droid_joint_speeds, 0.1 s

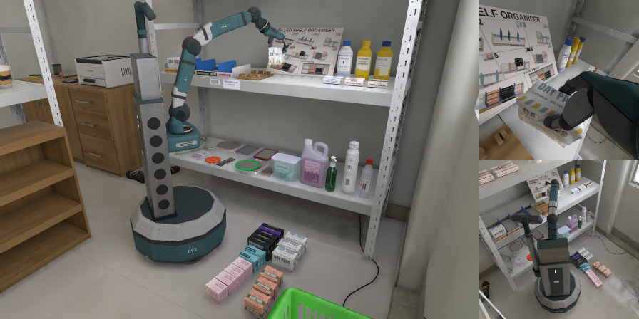R joints 8 9 63 64 38, 625 -43 1098, 26 34 -90, 80 -61 0, 49, tips 15 15 125, 21 78 125, 4 80 125. Torso joints 323. Base. Camera -311 -1660 1253, 36 84 -40, 92 -40 -1

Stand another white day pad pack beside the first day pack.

[-0.46, 0.10, -0.21, 0.11, -0.04, 0.64, 0.000, -0.015, 0.000, 0.000, 0.000, 0.000, 0.000, 0.000, 0.000, 0.000, 0.000, 0.000, 0.00]
